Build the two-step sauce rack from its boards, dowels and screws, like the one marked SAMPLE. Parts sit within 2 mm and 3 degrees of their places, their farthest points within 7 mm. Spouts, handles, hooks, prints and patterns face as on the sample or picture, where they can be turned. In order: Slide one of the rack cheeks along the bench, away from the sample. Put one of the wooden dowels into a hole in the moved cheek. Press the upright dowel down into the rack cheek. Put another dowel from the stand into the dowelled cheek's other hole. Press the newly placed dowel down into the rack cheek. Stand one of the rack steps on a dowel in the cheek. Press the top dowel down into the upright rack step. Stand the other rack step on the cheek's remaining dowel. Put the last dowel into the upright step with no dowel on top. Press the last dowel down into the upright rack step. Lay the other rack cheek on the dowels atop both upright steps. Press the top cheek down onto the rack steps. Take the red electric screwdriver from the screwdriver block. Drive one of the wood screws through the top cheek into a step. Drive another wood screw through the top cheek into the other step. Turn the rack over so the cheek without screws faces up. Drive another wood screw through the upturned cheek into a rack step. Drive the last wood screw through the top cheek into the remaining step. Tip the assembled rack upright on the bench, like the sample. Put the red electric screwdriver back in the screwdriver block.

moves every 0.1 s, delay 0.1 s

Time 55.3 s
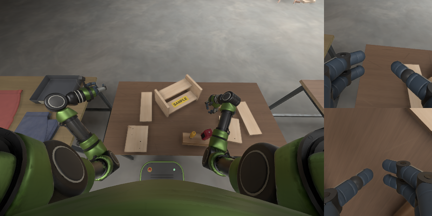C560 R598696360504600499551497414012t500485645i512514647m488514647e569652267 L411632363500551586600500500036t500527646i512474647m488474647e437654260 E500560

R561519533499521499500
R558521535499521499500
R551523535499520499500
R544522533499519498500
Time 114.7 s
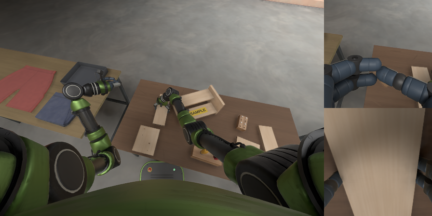C560 R503722373499600492598500480093t500445645i512556647m488556647e545640294 L434631372517552584598500480000t500506629i512495629m488492631e438653265 E500560

R501468498
R500467499
R500471499
R500480499
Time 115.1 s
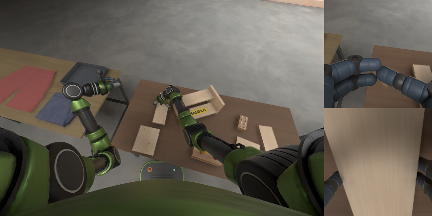C560 R503712373498600492598500480093t500445645i512556647m488556647e545642292 L434631372517552584598500480000t500506629i512495629m488492631e438653265 E500560

hold
R501495499
hold
hold
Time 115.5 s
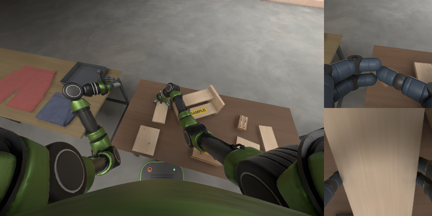C560 R503710373499600491598500480093t500445645i512556647m488556647e545642291 L434631372517552584598500480000t500506629i512495629m488492631e438653265 E500560

R499496496501499501500
R496494492503498502500
R491490484507495504500
R486486477510492506500
R482481470514489508500
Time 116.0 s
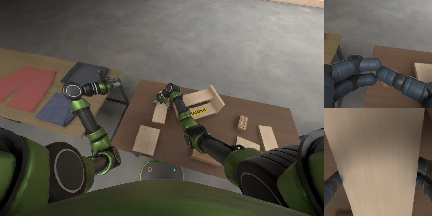C560 R501708369496600497599504484093t500445645i512556647m488556647e546645285 L434631371517552584598500480000t500506629i512495629m488492631e438653265 E500560

R480478465516487510500
R479476462517486510500
R479475462517485511500
R480475463518485511500
